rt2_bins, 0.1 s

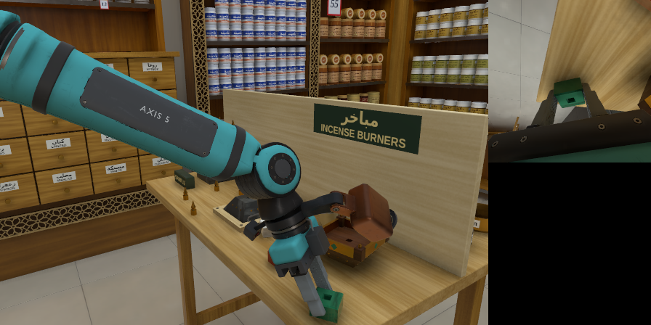R 545 -322 24, 13 -39 -91, 95 32 0, 43. Camera 110 -588 395, 68 68 -27, 70 -72 -3

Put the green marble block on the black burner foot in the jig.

0 128 128 134 128 128 128 178
